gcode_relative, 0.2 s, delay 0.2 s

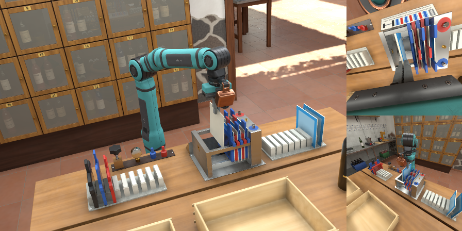R 494 298 1156, 1 -6 -100, -20 98 -6, 2. Base. Camera 1771 101 1829, -89 1 -46, 7 99 -12

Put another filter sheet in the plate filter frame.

G91 G1 X-0.3 Y0.6 Z-23.8 A0.0 B0.0 C0.0 S0.0
